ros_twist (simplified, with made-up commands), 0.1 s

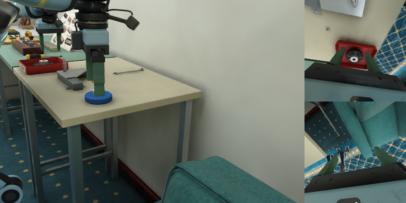R 394 -391 186, 0 0 -100, 0 -100 0, 110. L 307 402 128, -4 17 -98, -98 -21 0, 62. Base. Camera 304 -1033 380, 31 88 -35, 95 -32 3

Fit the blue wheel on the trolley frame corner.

right_twist: {linear: {x: 0.000, y: 0.000, z: 0.000}, angular: {x: 0.00, y: 0.00, z: 0.00}}
right_gripper: {position: 0.110}
left_twist: {linear: {x: 0.093, y: -0.248, z: -0.002}, angular: {x: -0.01, y: 0.03, z: -0.34}}
left_gripper: {position: 0.062}
cmd_vel: {linear: {x: 0.000, y: 0.000}, angular: {z: 0.00}}
